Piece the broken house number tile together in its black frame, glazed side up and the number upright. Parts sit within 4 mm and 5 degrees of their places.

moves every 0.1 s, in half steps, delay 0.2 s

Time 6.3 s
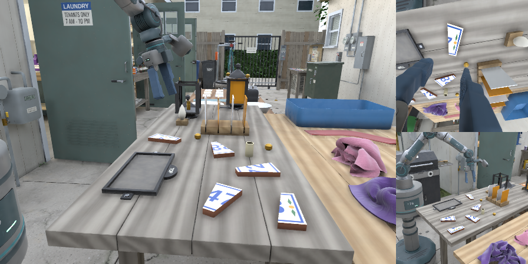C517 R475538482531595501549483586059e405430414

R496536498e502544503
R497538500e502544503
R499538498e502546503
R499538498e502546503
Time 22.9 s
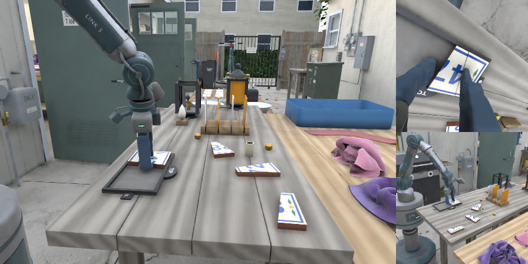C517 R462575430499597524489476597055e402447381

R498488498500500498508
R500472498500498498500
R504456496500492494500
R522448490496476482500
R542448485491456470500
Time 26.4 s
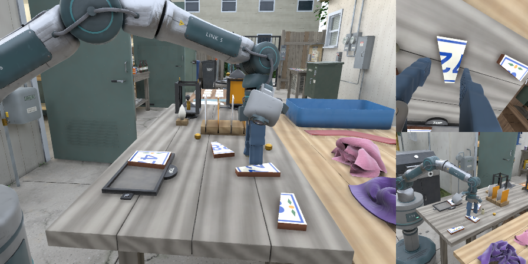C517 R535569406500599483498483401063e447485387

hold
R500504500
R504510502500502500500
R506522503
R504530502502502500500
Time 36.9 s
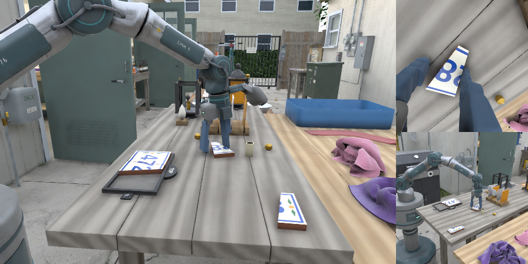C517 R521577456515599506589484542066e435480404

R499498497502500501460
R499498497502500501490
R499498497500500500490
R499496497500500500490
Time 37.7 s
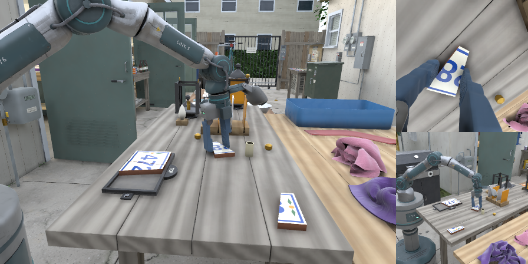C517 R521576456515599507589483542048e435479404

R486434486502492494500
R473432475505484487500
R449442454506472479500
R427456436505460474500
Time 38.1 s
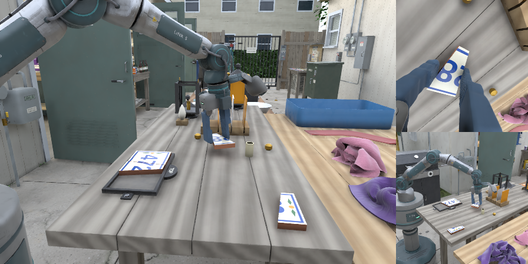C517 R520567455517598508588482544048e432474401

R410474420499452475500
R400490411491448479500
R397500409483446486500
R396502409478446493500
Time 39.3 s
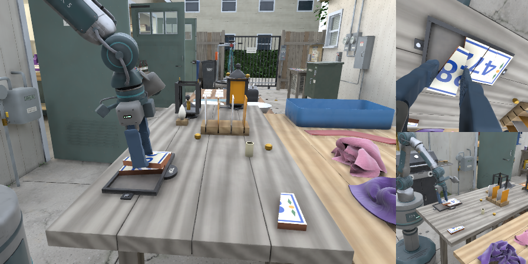C517 R464566405509598517498483599048e390442370

R496502496
hold
R498496498500500500500
R498498500
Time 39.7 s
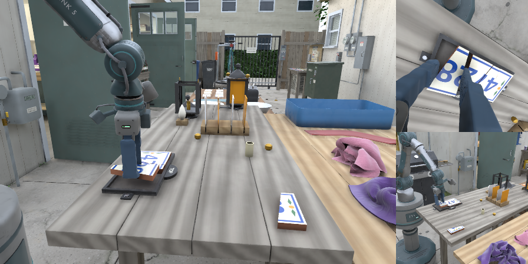C517 R459570402497599517491483598048e394443370

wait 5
R498498500
hold
hold
hold
R502504512500500502500
R504510522500500506500
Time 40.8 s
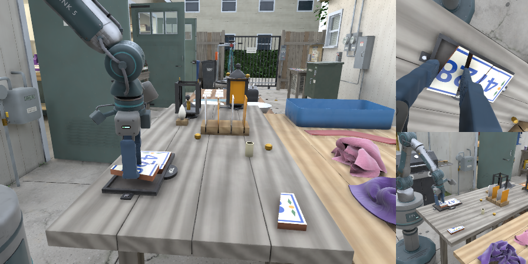C517 R459570402497599517491483598048e394443370

R504514522
R502512514
R498508506
R500504502
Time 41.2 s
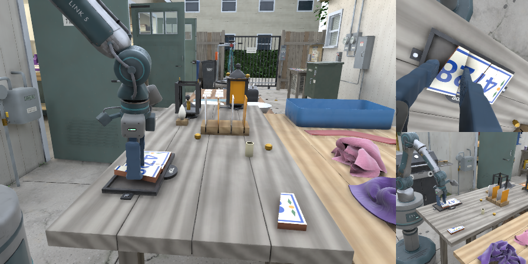C517 R460573406493598516492483598048e398444372

R502502502
R504502502
R502502500504500494500
R500502498508500490500
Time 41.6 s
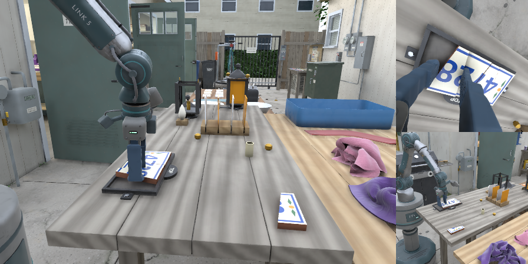C517 R460574407494598516492483598048e400445373

R500502498508500490500
R498502498506500492510
R498502498504500494507
hold
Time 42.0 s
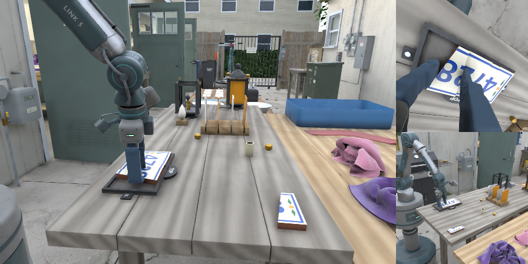C517 R460575407499598521491479597048e398444372

R498504498
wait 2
R498496498
R500486498
R502468498500498498500
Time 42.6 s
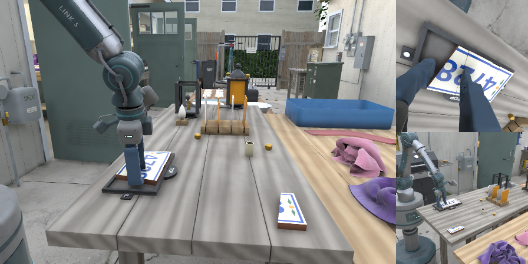C517 R460575407501597523491477597055e397444372

R508454494500496494500
R534446482496490480500
R564448468490480466500
R595460453481470455500
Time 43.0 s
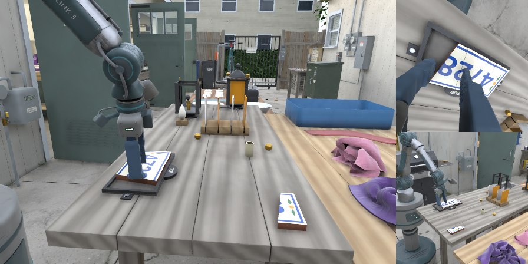C517 R461569407502597523489478597055e393443370

R618476442476462452500
R628488439473458460500
R629494435472456470500
R629498434474454480500
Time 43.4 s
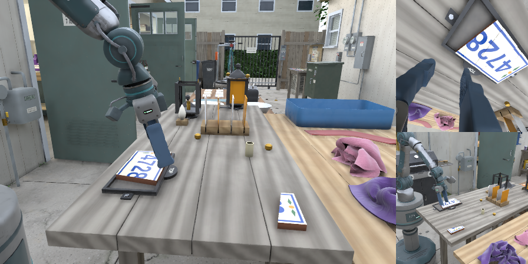C517 R480561398527595515465495594055e391442368

R625500436476454488500
R622504436479454499500
R618510438483454511500
R601516446495458525500
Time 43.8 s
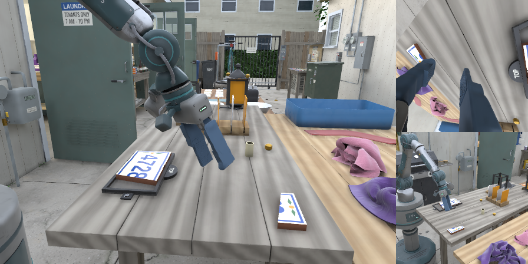C517 R508561385537592509437518575055e407447367

R582520458504464535500
R567520465509466538500
R553520473510472537500
R539520481512478534500
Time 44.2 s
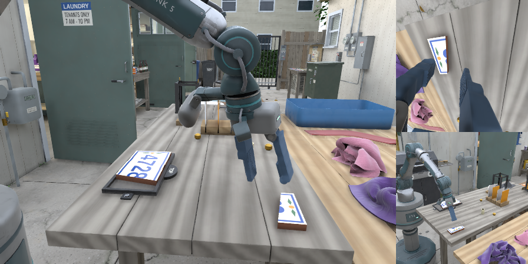C517 R528563374522597513416512553055e432463362

R521514488510486524500
R506508495505494511500
R498500501
hold
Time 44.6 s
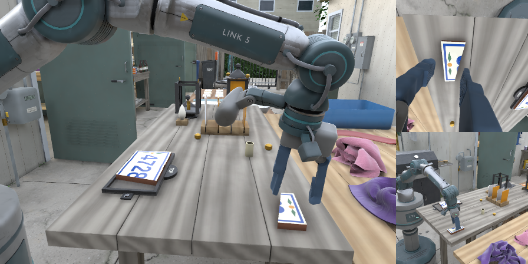C517 R540568369489597522408482534055e453488357

hold
hold
hold
hold
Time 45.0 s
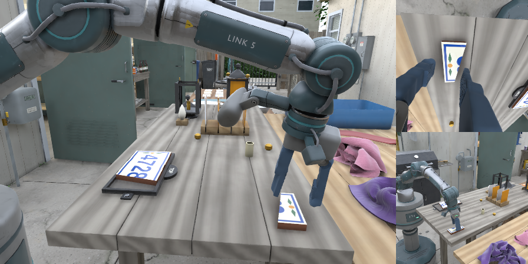C517 R540569369489597523408481533055e453489357

R496496502
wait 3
R499504503
R502512504
R503524505498502501500
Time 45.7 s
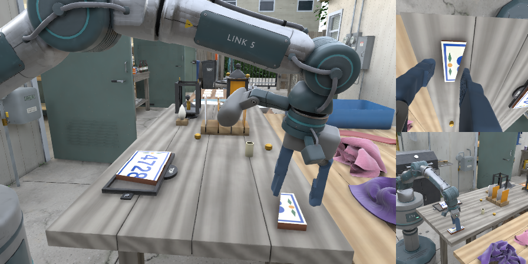C517 R540569369489597523408481533055e453489357

R503530505
R502526504
R498514501
R497506499
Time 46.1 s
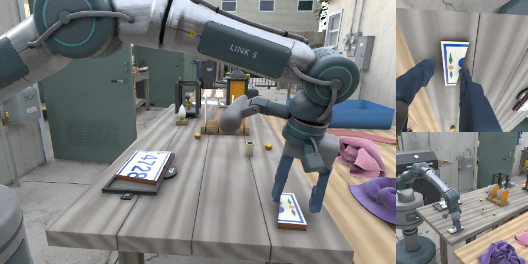C517 R540574370488597522408481534055e455491358

hold
hold
hold
R496498502500500500460
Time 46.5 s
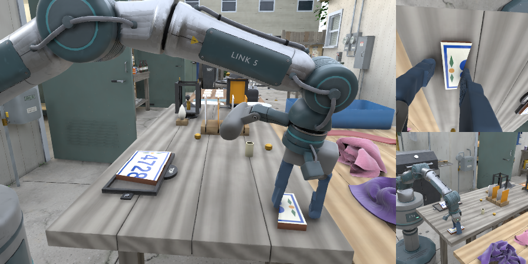C517 R541576370489597522408481534055e455492358

R496498502500500500460
R498498501500500500460
R497496499500500500460
R497496499500500500490
R497492499500500500490
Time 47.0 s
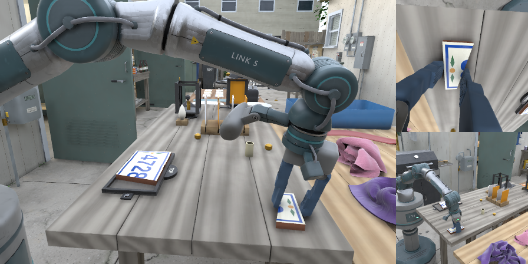C517 R541576370488597522408481534039e455492358

R497484499500500500490
R497466499
R496448500500502496500
R486436503494510485500
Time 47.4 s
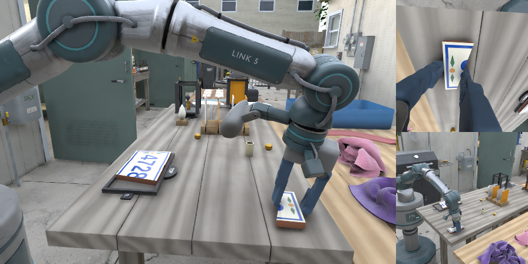C517 R541574370488597522408481534039e455492358

R470434507489520474500
R450448513488532468500
R438466515490540465500
R431478516492542465500
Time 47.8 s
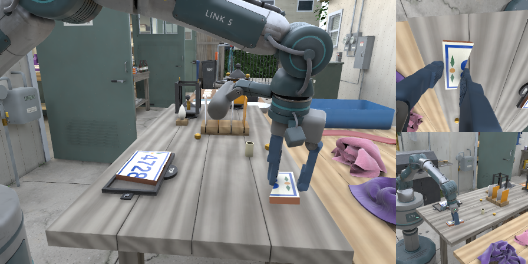C517 R537562371503598518411495545039e446477359

R410484522498552471500
R386490530510564479500
R367494534520568490500
R364498536525568503500
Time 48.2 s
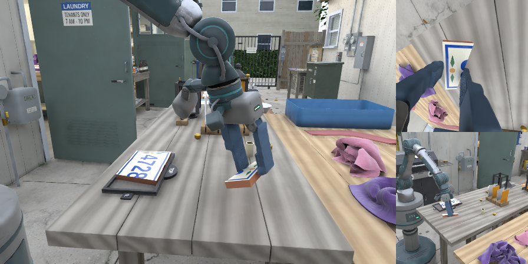C517 R520558375532594508435516574039e420454364

R363508534529568512500
R365516534530568516500
R364524535529566521500
R368532535528564523500
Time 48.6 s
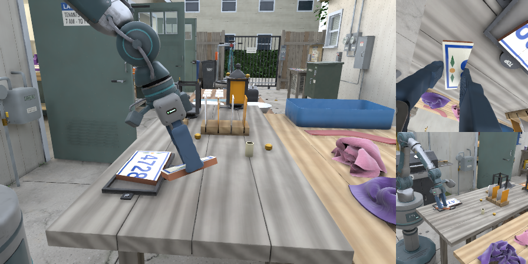C517 R491559383535593508480499598039e396443366

R390534528521552521500
R421532520514538515500
R455522511508522510500
R480512504504510505500
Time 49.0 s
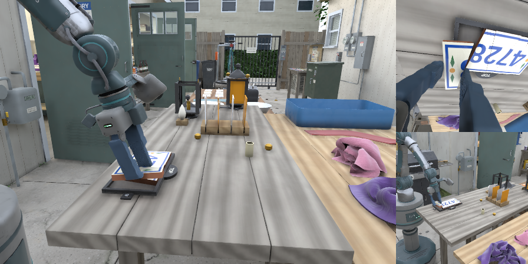C517 R466566389527596512523482596039e382440365

R494504501
hold
hold
hold
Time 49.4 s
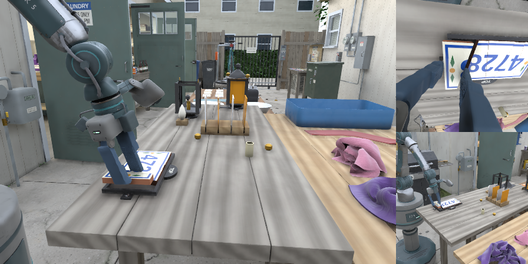C517 R463569390525596512531480593039e382440365

R501504511498498496500
R503512521497494495500
R501514521
R500512515
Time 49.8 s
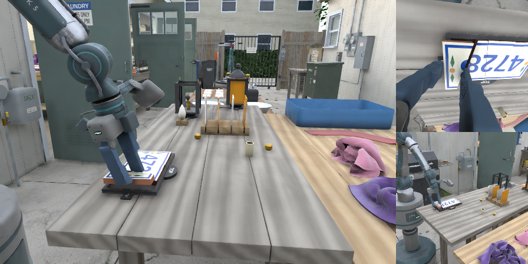C517 R463570392526596512529481594039e383440366

R499508507
R496506502
R494502501
R494500501
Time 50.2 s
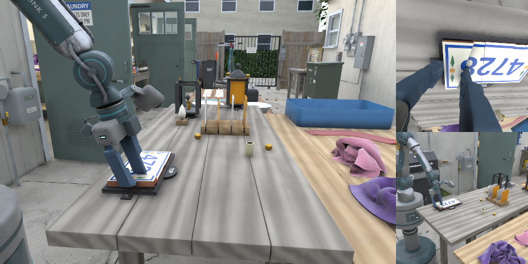C517 R463573395526596512528481594039e386441368

R495502498503500503500
R497502497505500506500
R497502497505500506500
R497500499505500506510
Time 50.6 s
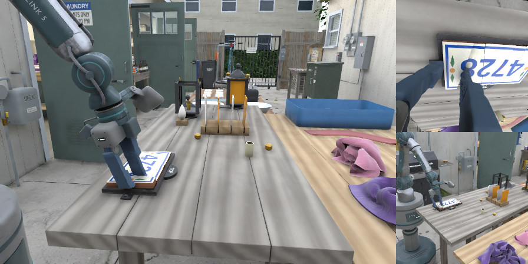C517 R463574395525596514528479594039e386441368

R497498499504500503507
R499498498
R499498498500500500500
hold
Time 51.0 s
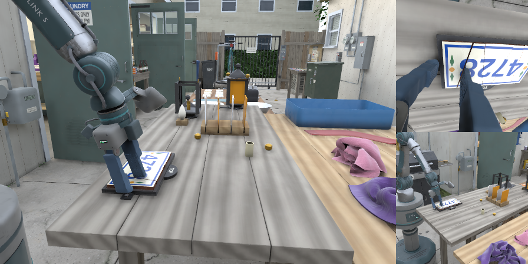C517 R463574395522596516528478593049e388441367

hold
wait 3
R497492499
R497482499
R499460498499500498500
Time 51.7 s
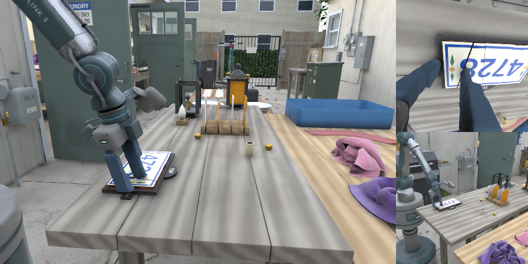C517 R463574395522596516529478593046e389441367

R499438498498500496540
R499420498498500492540
R500412500497502488540
R502416499496502487540
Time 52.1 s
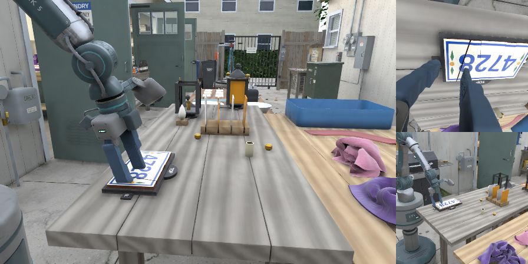C517 R463567395523596516528478593046e382440366

R502428499496502487520
R502454499496500491500
R500476500497500495500
R500490500
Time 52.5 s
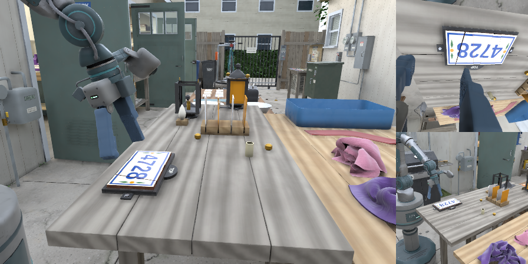C517 R463550394532594513528478594090e367438362

hold
hold
hold
hold
